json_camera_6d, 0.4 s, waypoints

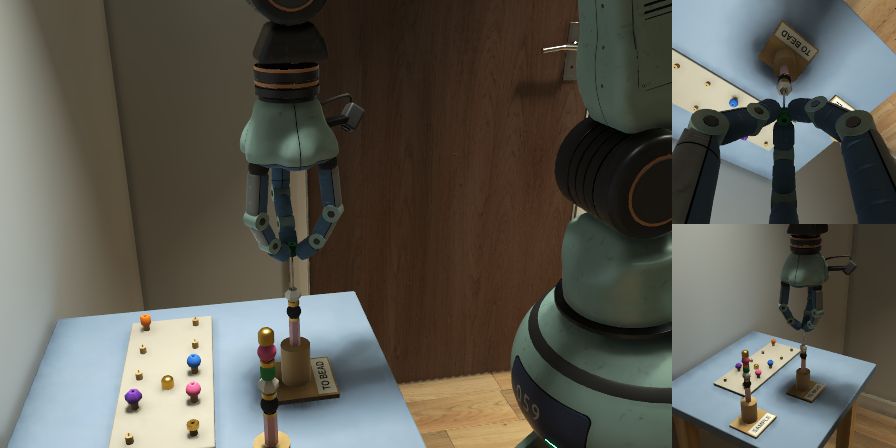R -45 20 657, 0 93 38, 29 36 -89, 8, tips 0 -12 146, 10 6 147, -10 6 146. Camera 434, 0 -93 -38
{"arm": {"position": [-0.045, 0.020, 0.657], "rotation": [0.957, -0.111, 0.268, 0.290, 0.363, -0.885], "gripper": 0.008, "thumb": [0.000, -0.012, 0.146], "index": [0.010, 0.006, 0.147], "middle": [-0.010, 0.006, 0.146]}}

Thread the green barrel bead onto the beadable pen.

{"arm": {"position": [-0.045, 0.028, 0.660], "rotation": [0.957, -0.109, 0.268, 0.290, 0.364, -0.885], "gripper": 0.000, "thumb": [0.000, -0.007, 0.145], "index": [0.003, 0.002, 0.143], "middle": [-0.004, 0.003, 0.143]}}
